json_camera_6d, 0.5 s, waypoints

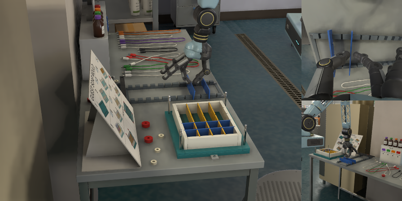R 176 -90 1944, -14 90 42, -98 -8 -17, 8, tips 0 -17 176, 30 124 157, 0 14 178, -30 124 157. Base. Camera 1736, -2 -90 -44
{"arm": {"position": [0.176, -0.090, 1.944], "rotation": [0.121, 0.439, -0.891, -0.982, -0.076, -0.171], "gripper": 0.008, "thumb": [0.000, -0.017, 0.176], "index": [0.030, 0.124, 0.157], "middle": [0.000, 0.014, 0.178], "ring": [-0.030, 0.124, 0.157]}, "base": [0.000, 0.000, 0.000]}

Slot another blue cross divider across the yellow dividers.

{"arm": {"position": [0.174, -0.073, 1.952], "rotation": [0.122, 0.439, -0.890, -0.982, -0.078, -0.172], "gripper": 0.008, "thumb": [0.000, -0.017, 0.176], "index": [0.030, 0.124, 0.157], "middle": [0.000, 0.013, 0.178], "ring": [-0.030, 0.124, 0.158]}, "base": [0.000, 0.000, 0.000]}
